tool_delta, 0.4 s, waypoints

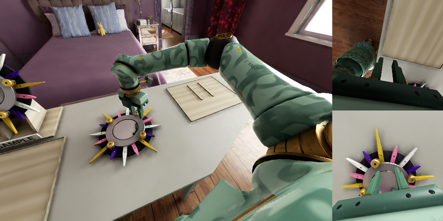R -128 390 356, 0 100 0, 87 0 -50, 36. L -382 304 -32, 1 100 -1, -37 1 93, 24. Base. Head -37 46. Camera 468, 0 72 69, 100 0 0

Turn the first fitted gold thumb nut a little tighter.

R516481503500500421500 L500500500
